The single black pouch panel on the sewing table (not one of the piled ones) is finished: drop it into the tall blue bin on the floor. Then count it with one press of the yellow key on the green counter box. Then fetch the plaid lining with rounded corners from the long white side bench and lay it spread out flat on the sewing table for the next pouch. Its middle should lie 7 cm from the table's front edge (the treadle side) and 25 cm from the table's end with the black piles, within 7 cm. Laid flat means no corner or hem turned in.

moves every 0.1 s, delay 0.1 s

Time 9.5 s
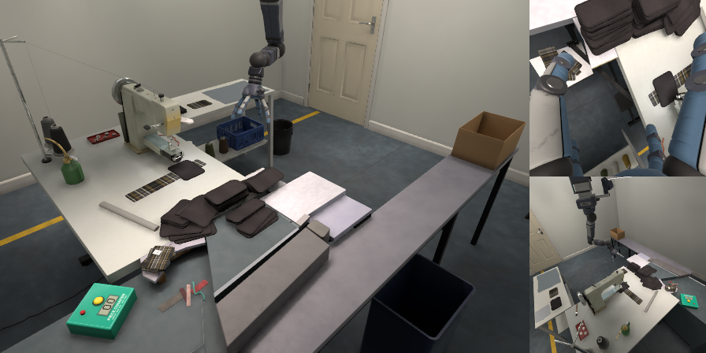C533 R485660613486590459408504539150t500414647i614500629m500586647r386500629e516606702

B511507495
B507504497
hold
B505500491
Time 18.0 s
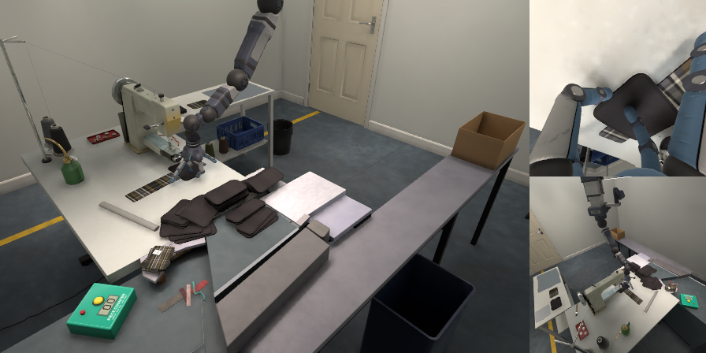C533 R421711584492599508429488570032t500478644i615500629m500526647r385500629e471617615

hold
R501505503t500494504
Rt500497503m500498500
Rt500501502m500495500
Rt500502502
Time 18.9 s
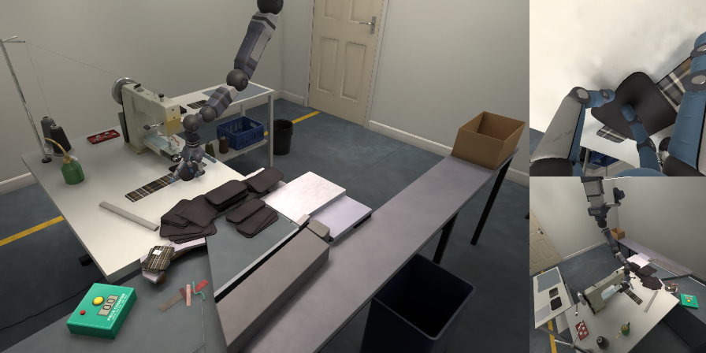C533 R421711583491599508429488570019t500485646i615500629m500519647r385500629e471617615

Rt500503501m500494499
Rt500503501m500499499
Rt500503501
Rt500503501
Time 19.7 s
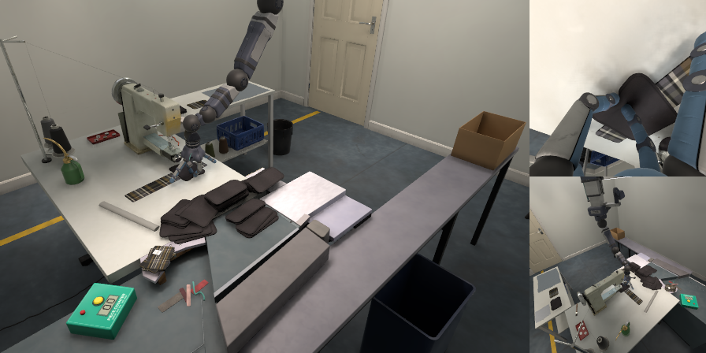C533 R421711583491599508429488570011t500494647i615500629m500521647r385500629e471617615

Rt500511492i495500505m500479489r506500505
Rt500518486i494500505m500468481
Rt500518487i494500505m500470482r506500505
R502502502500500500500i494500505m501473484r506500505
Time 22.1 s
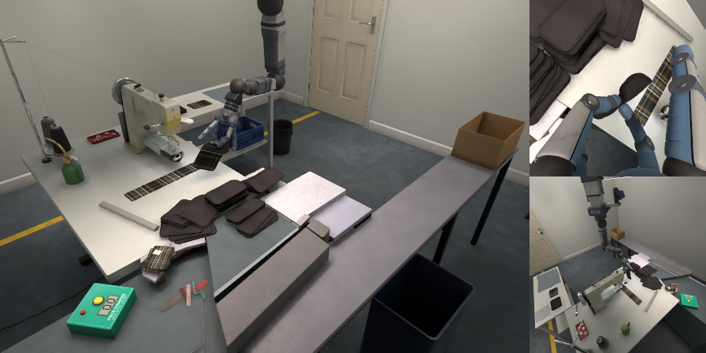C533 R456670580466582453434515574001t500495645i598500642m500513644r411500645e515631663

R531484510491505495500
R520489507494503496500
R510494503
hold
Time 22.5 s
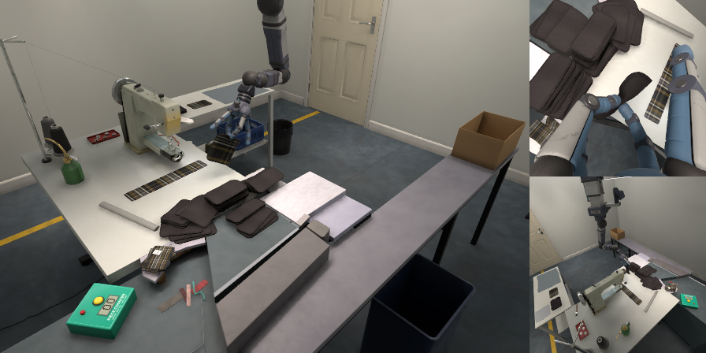C533 R466665583468579448439525575001t500495645i598500642m500512644r411500645e519628673

R501500499499500500500
hold
R500501500
hold
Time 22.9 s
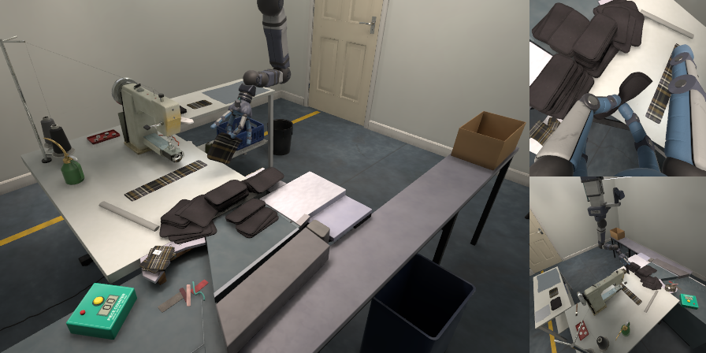C533 R466665583468579447439526575001t500495645i598500642m500512644r411500645e519628673

hold
hold
hold
hold
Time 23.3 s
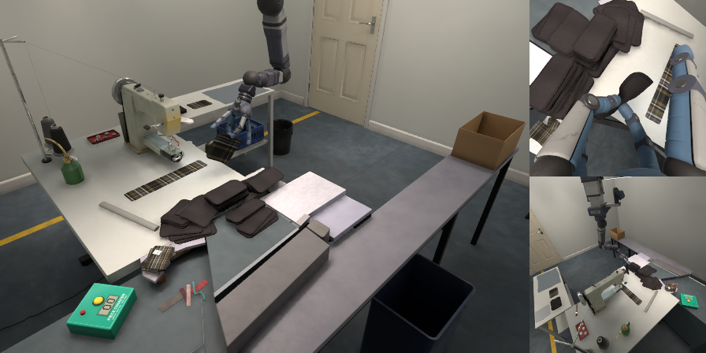C533 R466665583468579447440526575001t500495645i598500642m500512644r411500645e520628673

hold
hold
hold
hold
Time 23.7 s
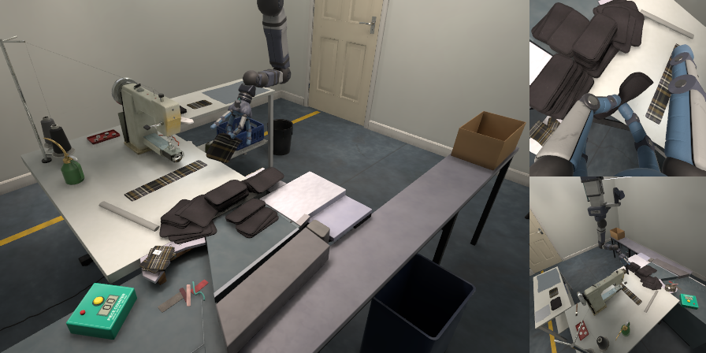C533 R466665583468579447440526575001t500495645i598500642m500512644r411500645e520628673

hold
hold
hold
hold
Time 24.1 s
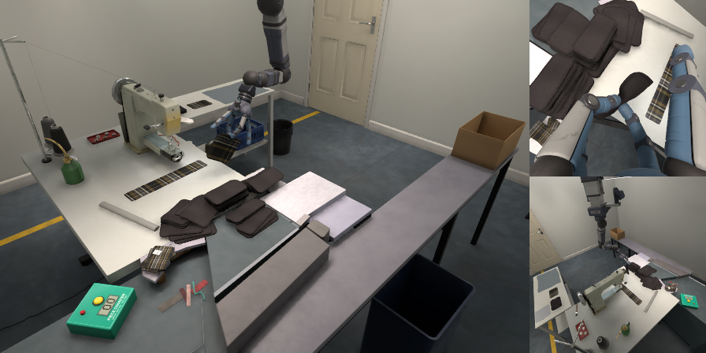C533 R466665583468579447440526575001t500495645i598500642m500512644r411500645e520628673

hold
B497503500
B491510500
B485518500
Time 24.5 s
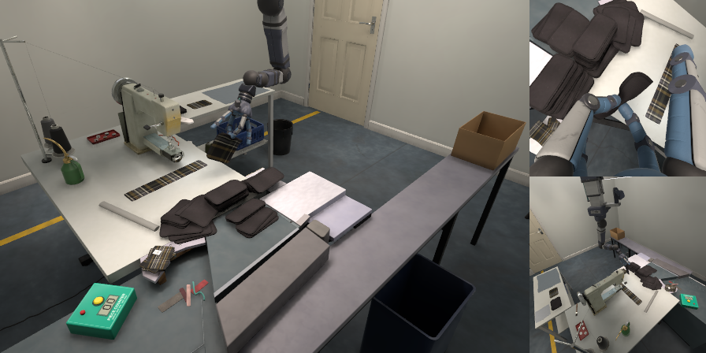C533 R467665584468579447439526575001t500495645i598500642m500512644r411500645e521628674

B479526500
B473533500
B467539500
B463544501
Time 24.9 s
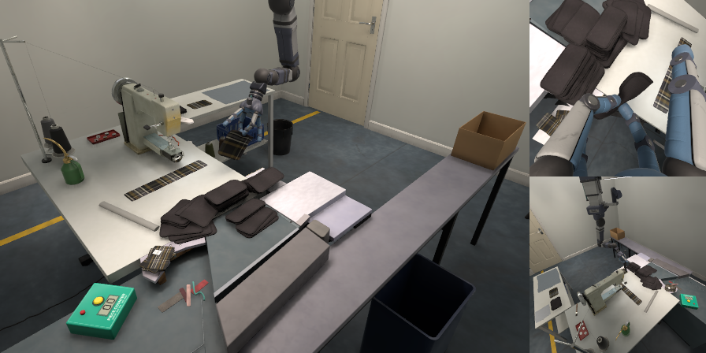C533 R482665594468579447440526575001t500495645i598500642m500512644r411500645e536628684

B460548501
B458551500
B456552500
B456552500
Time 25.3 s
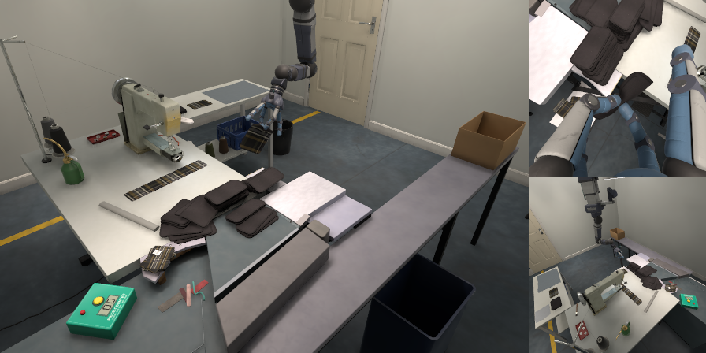C533 R506665609468579447439526575001t500495645i598500642m500512644r411500645e560628699

B457552500
B458550500
B460547500
B464543500
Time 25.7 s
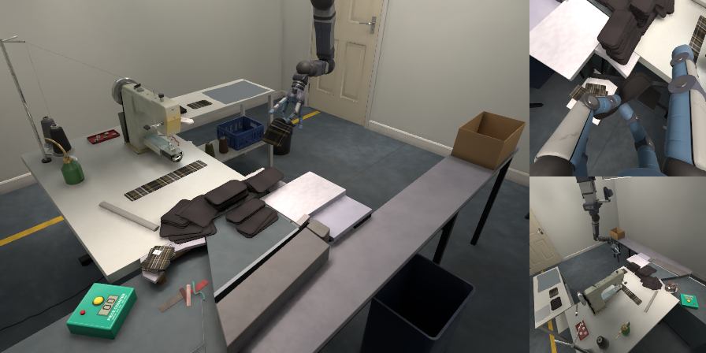C533 R533665626468579447439526575001t500495645i598500642m500512644r411500645e583628714

B469538500
B474532500
B479525500
B485517500
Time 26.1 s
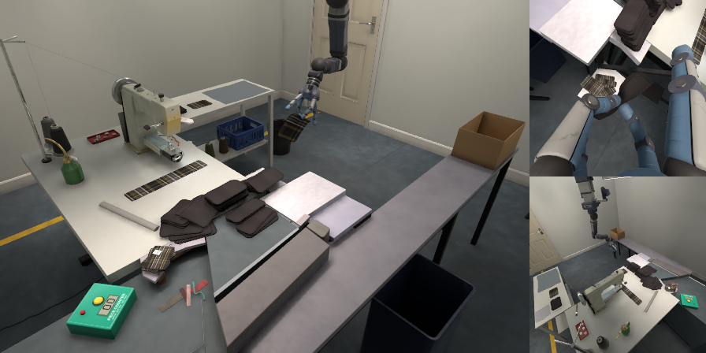C533 R546665635468579447439526575001t500495645i598500642m500512644r411500645e599628724

B492509501
B499505501
B505510504
B511522508
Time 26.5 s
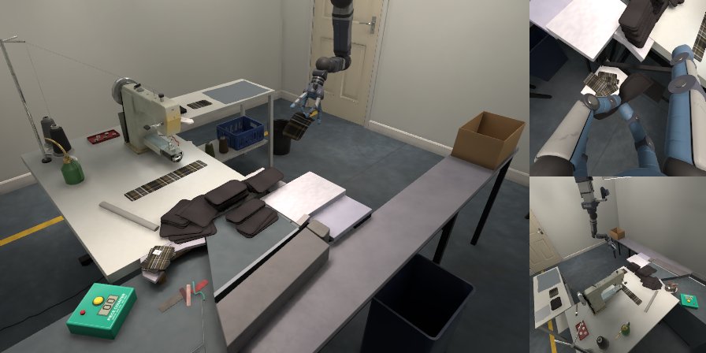C533 R549665635468579447439526575001t500495645i598500642m500512644r411500645e603628725

B517534513
B521544517
B524551520
B526556522
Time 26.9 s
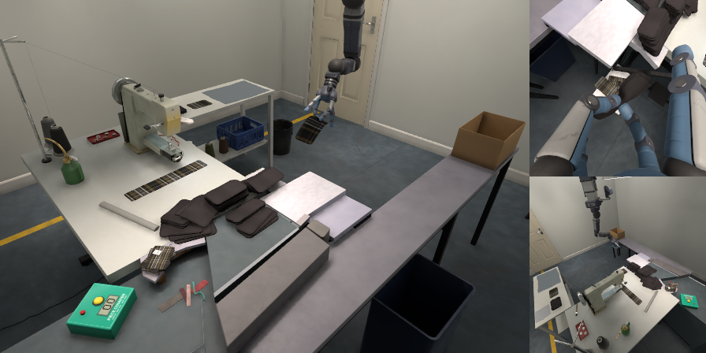C533 R573665621471579445435526571001t500495645i598500642m500512644r411500645e618628715

B527557522
B526555521
B523549519
B519542516
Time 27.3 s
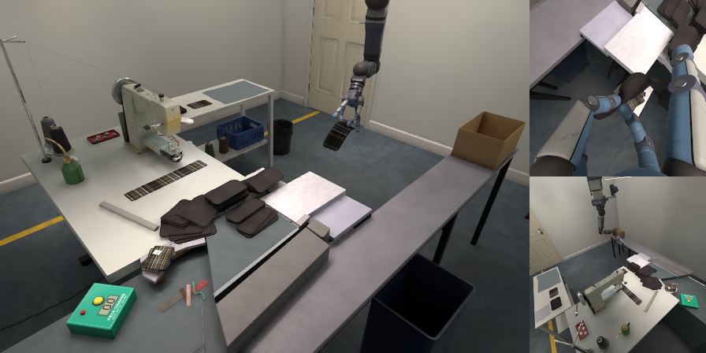C533 R597665608475579444431526568001t500495645i598500642m500512643r411500645e640628704

B515532512
B510520508
B504508504
B504502502
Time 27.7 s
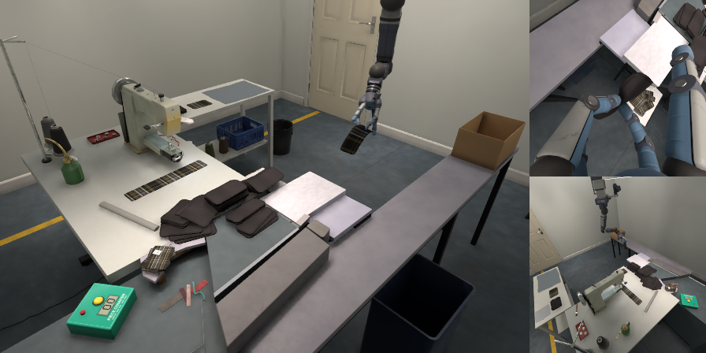C533 R609665602476579443429526566001t500495645i598500642m500512643r411500645e649628699

B510502503
B520506506
B529509510
B536512512
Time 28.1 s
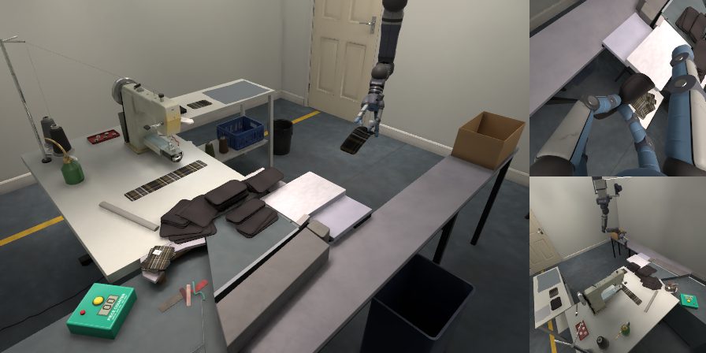C533 R612665595477579443428526565001t500495645i598500642m500512643r411500645e651628692

B542515515
B548517517
B554519519
B559520520
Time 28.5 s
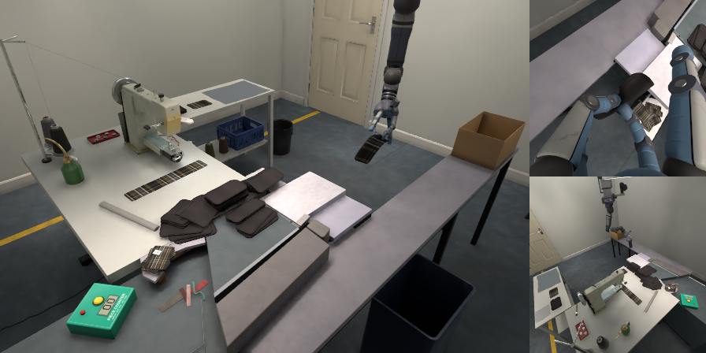C533 R623665574480579442425526561001t500495645i598500642m500512643r411500645e657628673

B562522521
B565523522
B566523523
B567523523
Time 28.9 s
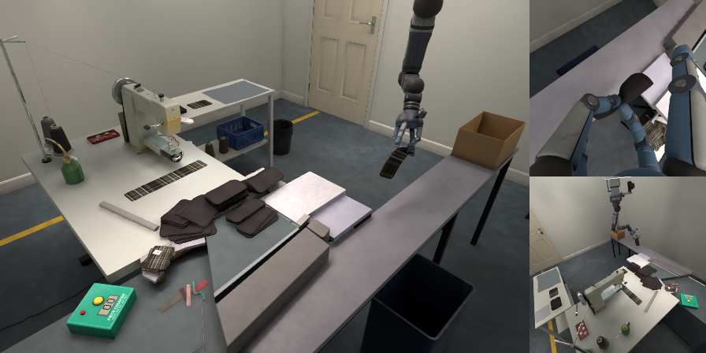C533 R643665542484579440421526555001t500495645i598500642m500512643r411500645e668628646

B566523523
B565523523
B563522522
B559520520
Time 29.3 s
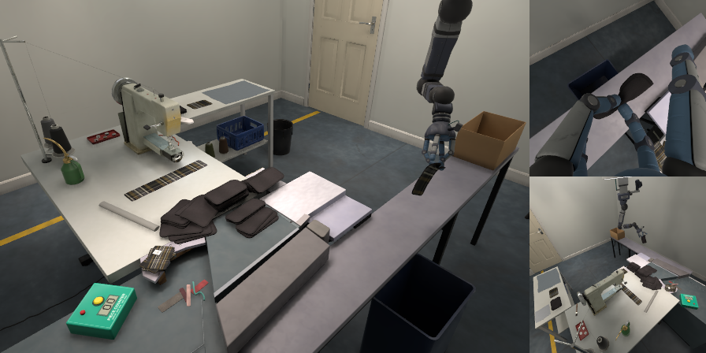C533 R663665515488579439417526550001t500495645i598500642m499512643r411500645e681628620

B555518519
B550517517
B544515515
B537513513
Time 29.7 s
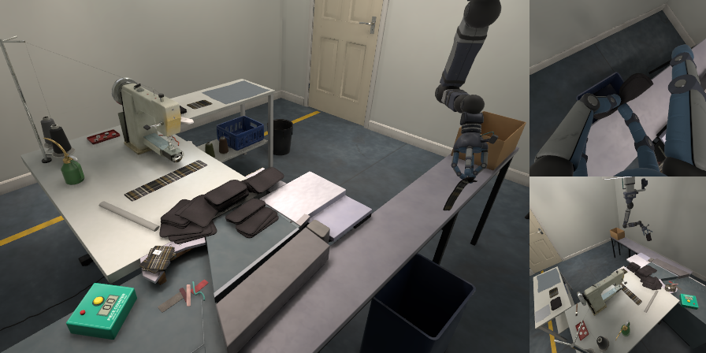C533 R678665495491579439415526546001t500495645i598500642m499512643r411500645e691628601

B530510511
B522507508
B514505505
hold
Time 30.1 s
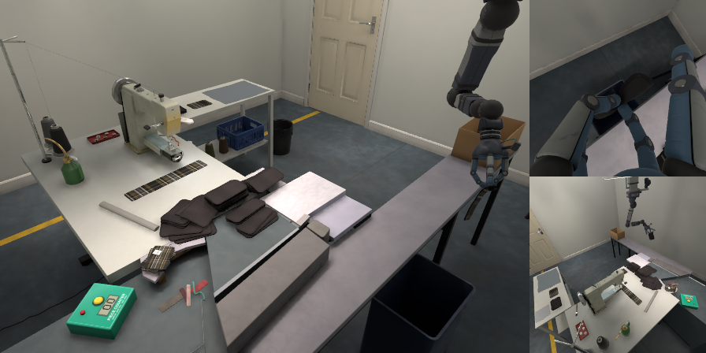C533 R685665488493579439414526544001t500495645i598500642m499512643r411500645e697628592

hold
hold
hold
hold
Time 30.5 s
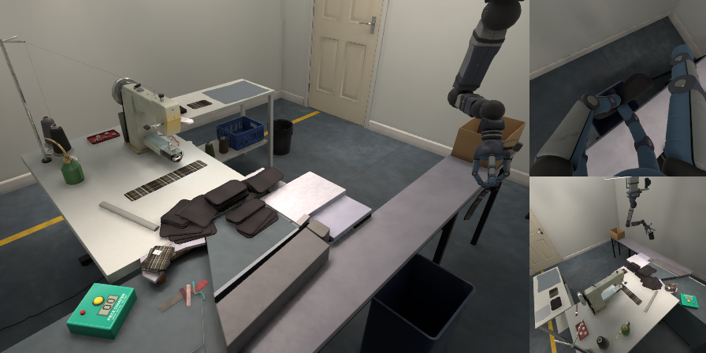C533 R685665488493579439414526544001t500495645i598500642m499512643r411500645e697628592

hold
hold
hold
R500502500
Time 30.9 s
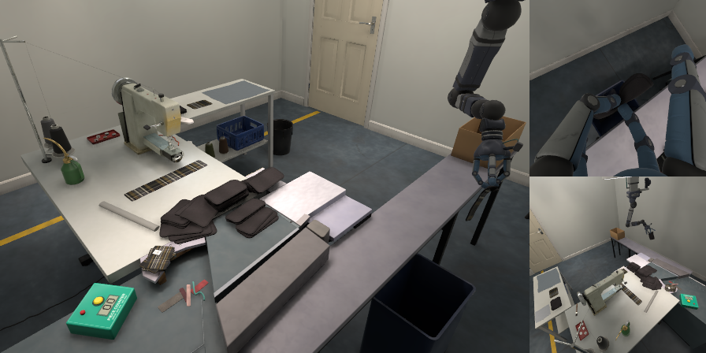C533 R685665488493579439414526544001t500495645i598500642m499512643r411500645e697628592

R500508500e500508500
R500516500e500517500
R500523500e500522500
R500527500e500521501
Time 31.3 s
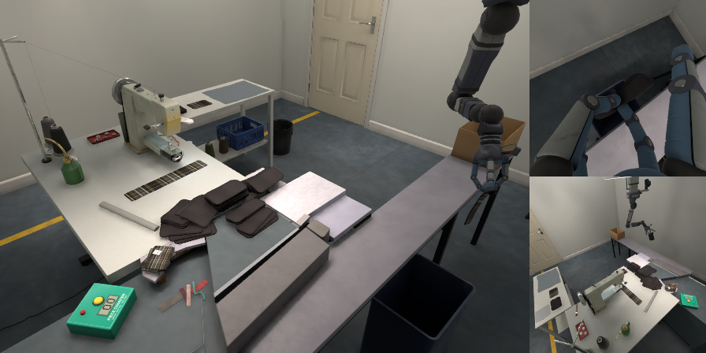C533 R685672488493579439414526544001t500495645i598500642m499512643r411500645e697634592

R500524500e500521501
R500521500e500521500
R500520500e499521500
R500520500e499521500
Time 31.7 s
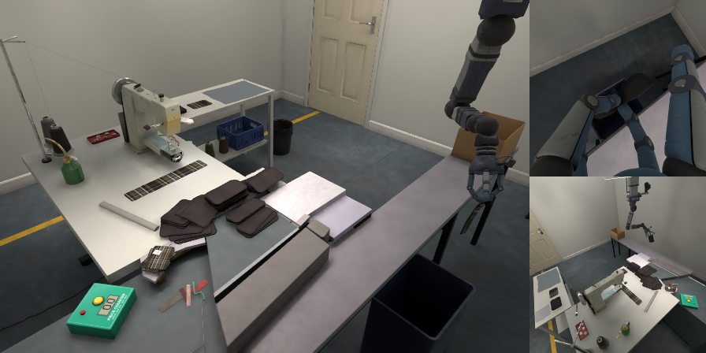C533 R685682488493579439414526544001t500495645i598500642m499512643r411500645e697643592

R500520500e500521500
R500516500e500521499
R500509500e500516499
hold
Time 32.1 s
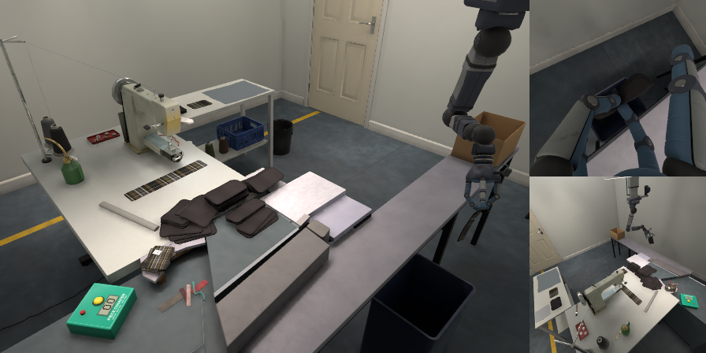C533 R685688488493579439414526544001t500495645i598500642m499512643r411500645e697651592

hold
hold
hold
hold
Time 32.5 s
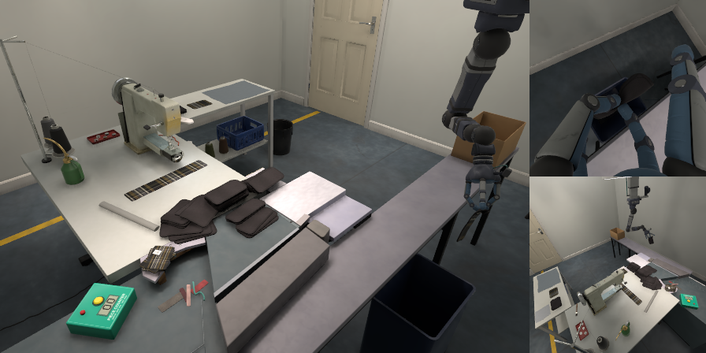C533 R685688488493579439414526544001t500495645i598500642m499512643r411500645e697651592

hold
R500511499502501499500
R500524498505502498500
R500536497508503497500
R501544498510504496500
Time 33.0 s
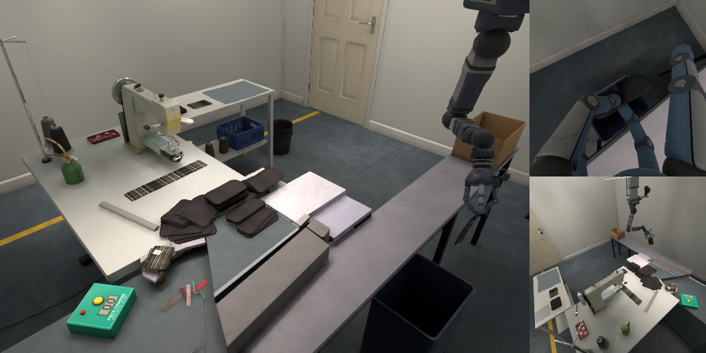C533 R685698488493583444416525548001t500495645i598500642m499512643r411500645e697652589

R501548498510505495500
R501550500511505495500
R501551500511505496500
R501551499510504497500
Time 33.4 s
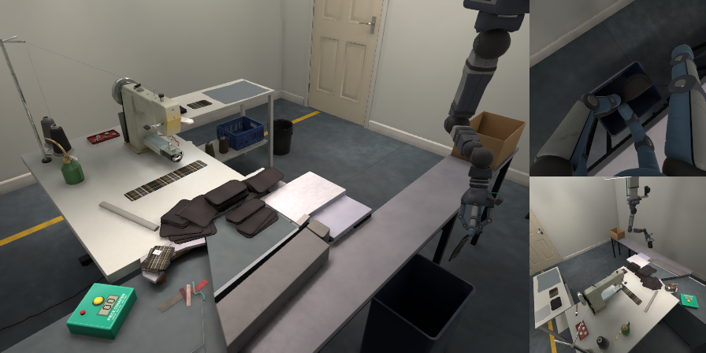C533 R685717488495590457421523557001t500495645i598500642m499512643r411500645e696655580

R501551498509503497500
R500550498509503498500
R500549499509503498500
R501547500508503498500
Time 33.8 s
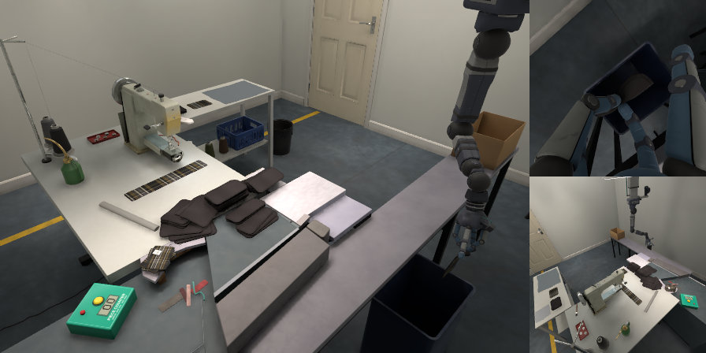C533 R686739487497595470425518563001t500495645i598500642m500512644r411500645e694656566

R500543501507502499500
R501539503507501499500
R501534505507501499500
R501528507506502499500
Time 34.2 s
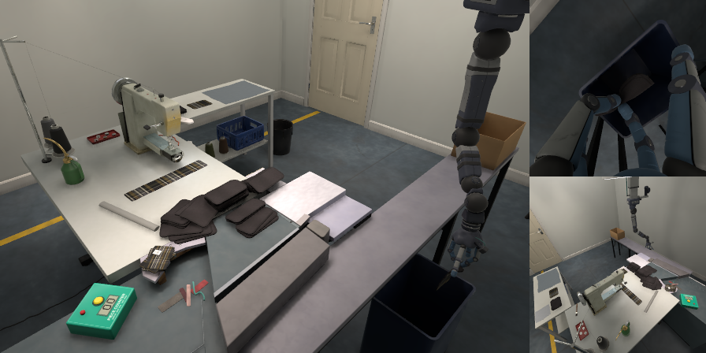C533 R686759488498598481427511567001t500495645i598500642m500512644r411500645e693655551

R501520508504502499500
R500513507503501500500
R500507505502500500500
hold
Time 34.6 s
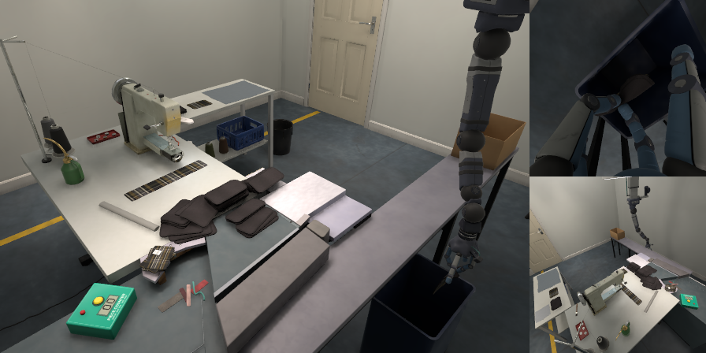C533 R686765491498599486428509569001t500495645i598500642m500512644r411500645e692653544

R500500501
hold
hold
hold
